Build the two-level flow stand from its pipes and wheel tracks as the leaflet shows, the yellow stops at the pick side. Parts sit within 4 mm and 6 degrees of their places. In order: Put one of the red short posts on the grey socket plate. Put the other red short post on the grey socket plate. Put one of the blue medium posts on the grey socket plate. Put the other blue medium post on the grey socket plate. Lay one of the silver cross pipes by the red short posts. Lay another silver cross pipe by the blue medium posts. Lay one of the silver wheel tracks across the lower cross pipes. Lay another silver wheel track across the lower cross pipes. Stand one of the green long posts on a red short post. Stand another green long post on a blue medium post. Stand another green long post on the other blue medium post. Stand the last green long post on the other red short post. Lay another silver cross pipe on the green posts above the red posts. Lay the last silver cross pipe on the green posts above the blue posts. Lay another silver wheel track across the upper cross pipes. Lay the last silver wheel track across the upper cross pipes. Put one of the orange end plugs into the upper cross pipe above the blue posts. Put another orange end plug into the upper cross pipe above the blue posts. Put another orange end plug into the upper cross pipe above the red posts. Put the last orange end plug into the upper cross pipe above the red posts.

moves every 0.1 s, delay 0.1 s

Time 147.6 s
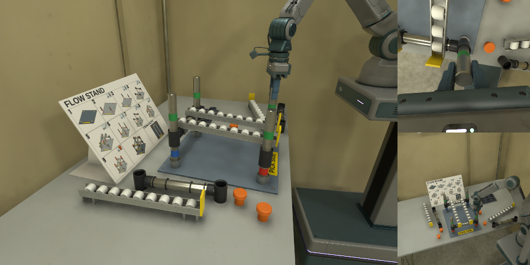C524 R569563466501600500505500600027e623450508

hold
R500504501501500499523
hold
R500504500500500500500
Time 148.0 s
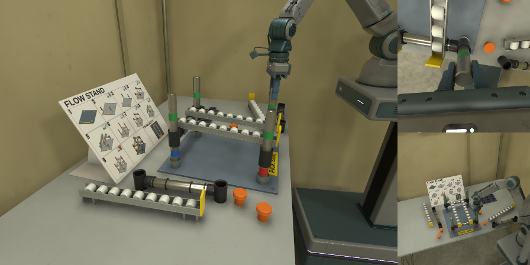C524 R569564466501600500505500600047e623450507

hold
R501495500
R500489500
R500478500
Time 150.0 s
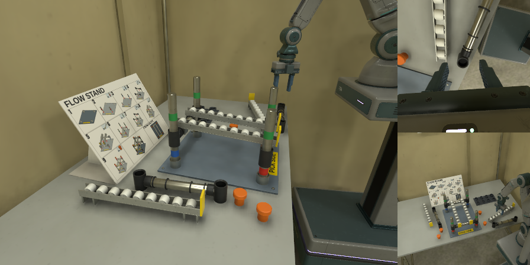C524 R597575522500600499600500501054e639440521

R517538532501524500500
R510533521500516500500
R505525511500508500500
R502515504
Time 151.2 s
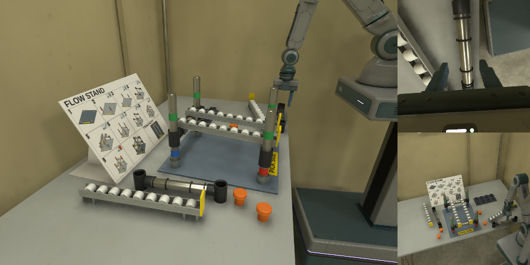C524 R604597533500600500595500469054e625453528

R502540499
R501537500
R500527499500500500500
R500517500
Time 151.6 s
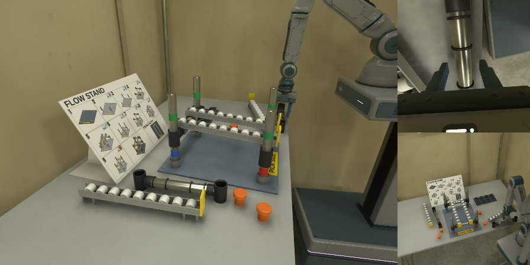C524 R605612533501600500595499469054e615465529

R500508500
hold
hold
R500499500500500500460
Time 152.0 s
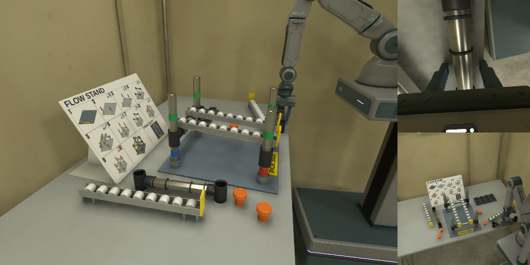C524 R605614533501600500595499469054e614467530

R500500500500500500460
R500500500500500500460
R500500500500500500472
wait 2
R500493500
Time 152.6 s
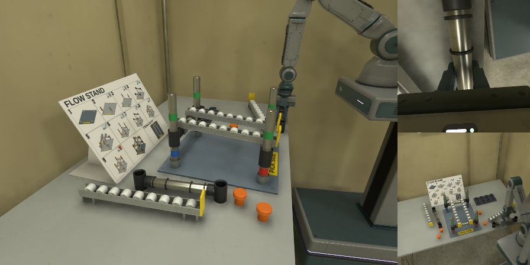C524 R605614533501600500595499469027e614467530

R499484499
R493469496
R485458490
R470454481e522467482
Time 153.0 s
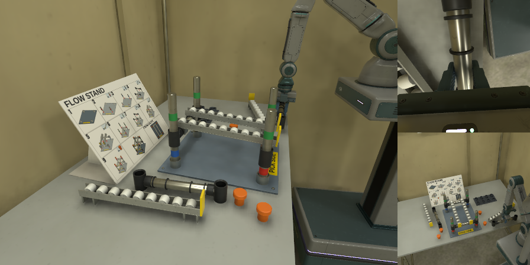C524 R602603531500600500595499469027e619458526

R458456473
R450462468
R448467465
R449470461
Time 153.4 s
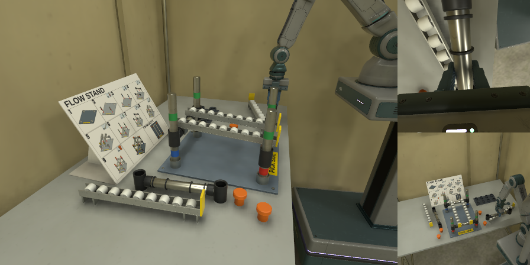C524 R584588520501600500595499469027e623451517

R451470458
R454469454
R458469451
R462468449e498502476
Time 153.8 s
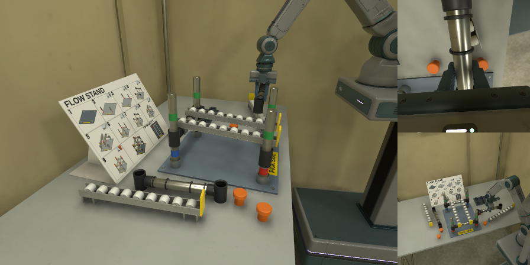C524 R565576502501600500595499469027e622451505

R467469446e498503477
R470468444
R473469442
R477469441
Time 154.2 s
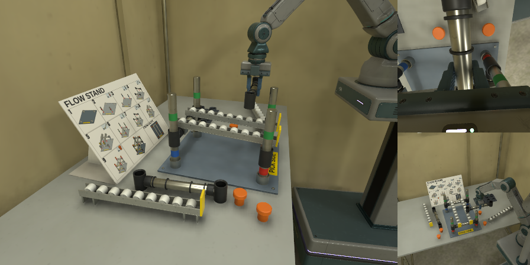C524 R552564480501600500595499469027e621453495

R480470440
R483469439
R486469437500500501500
R488470437
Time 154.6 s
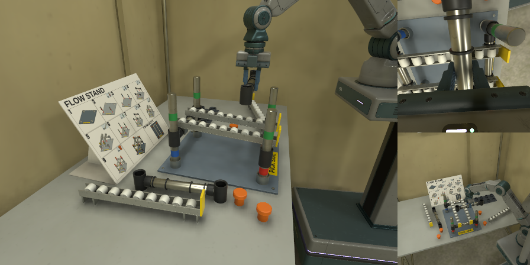C524 R544552456501600501595499469027e619456483

R491470437
R493474442
R495477450
R497483464
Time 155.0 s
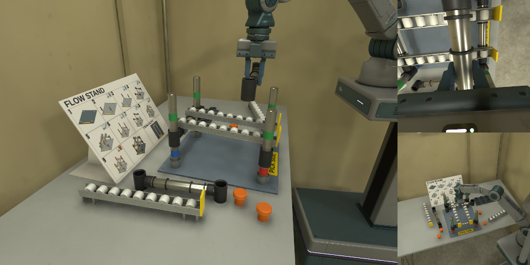C524 R541542432501600501595500469027e618464471

R499489478
R500495490
hold
hold
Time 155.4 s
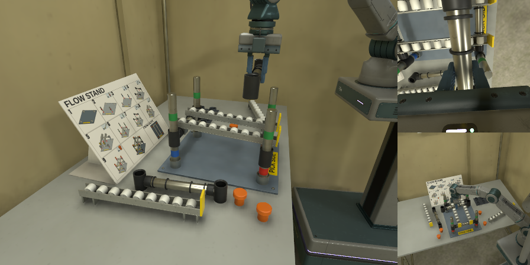C524 R541539426500600501595500469027e617467467

hold
R507499504
R515502509e509481511
R529506517
R538511523
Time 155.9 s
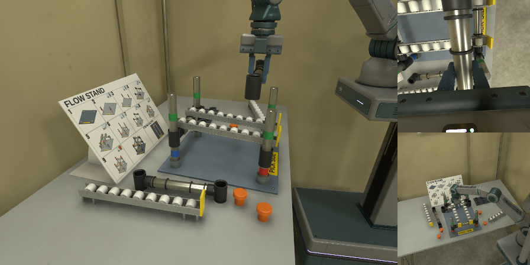C524 R544540428500600501595500469027e621460471

R540516523500500499500
R532520519
R518521511
R507520504
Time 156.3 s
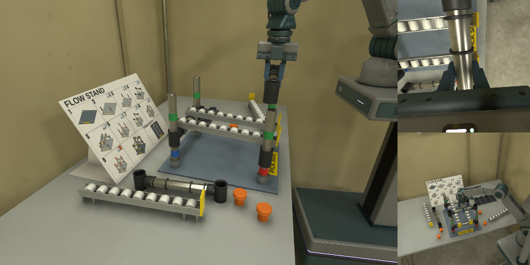C524 R558547436501600501595500469027e628451475

R501520500
R500521500
R499517500
R500512500
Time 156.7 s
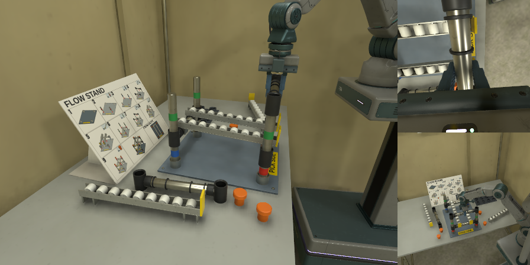C524 R559556437501600501595499469027e625454474

hold
hold
R500503500
hold
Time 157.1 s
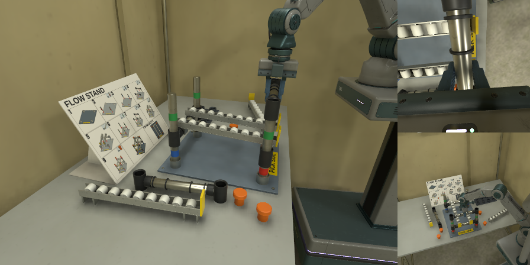C524 R559557437501600501595500469027e625454474

hold
R501504500500500500527
hold
hold
hold
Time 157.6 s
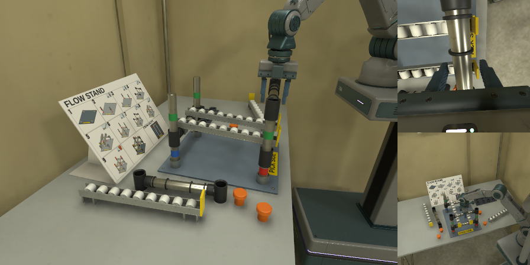C524 R559559437501600501595500469054e625454473

R500497501
R500492501
R500483500
R501473500
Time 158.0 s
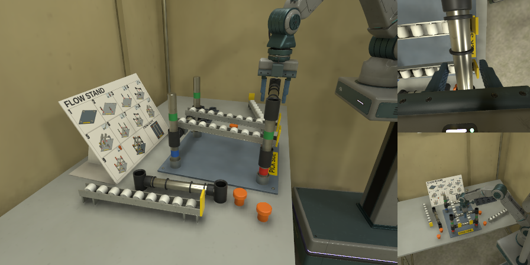C524 R559556437501600501595499469054e626453474

R500465500
R500462501
R500467500
R501477500
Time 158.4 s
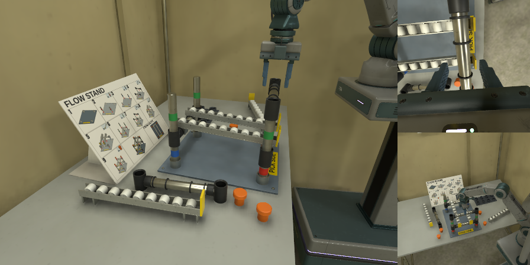C524 R559542437500600500595500469054e630448476

R500487500
hold
hold
hold
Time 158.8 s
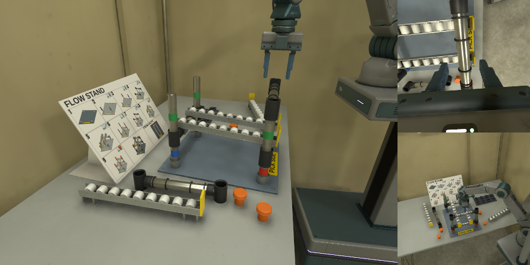C524 R559538437501600501595500469054e631448476

B501500501
B507500506
B518500516
R499500500 B532501529
R499501499 B544502541
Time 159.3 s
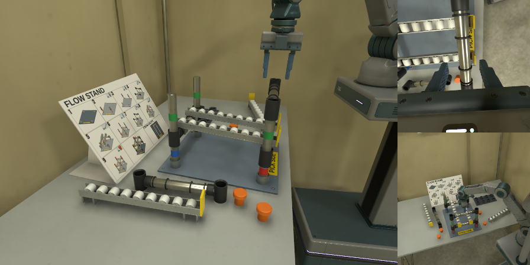C524 R557538434500600501596500472054e626448474

B554502550
B562503555
B568504560
R499500499 B570504564
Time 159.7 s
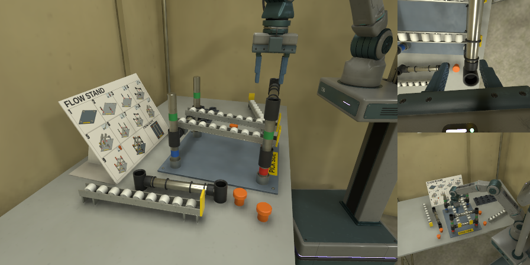C524 R545538416500600501599500485054e607448464

B569504561
B565504557
B559503553
B551502544
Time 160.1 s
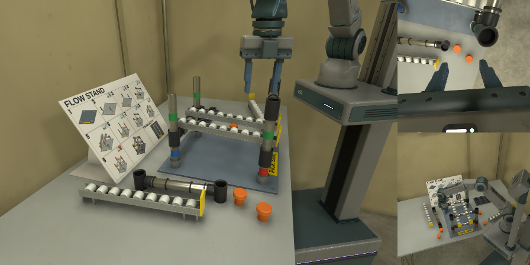C524 R535538391501600501600499503054e588448450

R501500501 B540501534
B527501524
B513501512
R501498501
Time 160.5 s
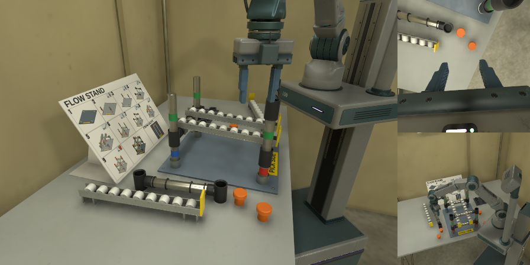C524 R531539378501600501599499512054e579448443

hold
hold
hold
hold
